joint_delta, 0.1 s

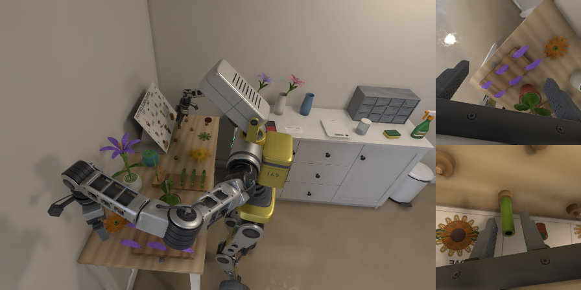R joints 84 54 -114 43 -49 56 -62, 558 -486 59, 29 23 -93, -61 79 0, 34. L joints 142 61 -131 78 -69 100 -129, 440 440 350, 0 0 -100, 64 -76 0, 110. Torso joints 469. Base. Camera 25 753 1031, 15 -73 -66, -97 -23 4

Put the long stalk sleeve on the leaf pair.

R501503499505498498502479 B500500500
